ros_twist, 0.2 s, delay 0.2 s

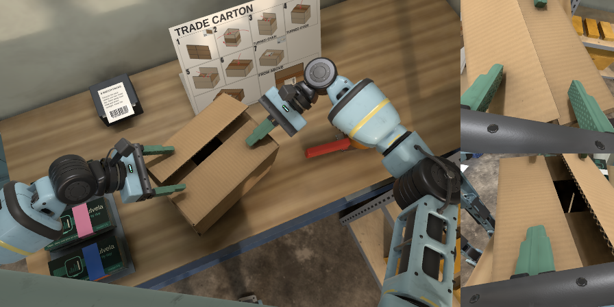R 471 -201 223, -32 84 -44, 88 43 20, 0. L 445 -12 243, 5 -82 -56, -100 -6 -1, 80. Base. Camera 189 -76 967, 33 -9 -94, -27 -96 -1

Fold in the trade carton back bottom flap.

right_twist: {linear: {x: 0.000, y: 0.000, z: 0.000}, angular: {x: 0.00, y: 0.00, z: 0.00}}
right_gripper: {position: 0.001}
left_twist: {linear: {x: -0.002, y: 0.000, z: -0.059}, angular: {x: 0.00, y: 0.00, z: 0.00}}
left_gripper: {position: 0.080}
cmd_vel: {linear: {x: 0.000, y: 0.000}, angular: {z: 0.00}}
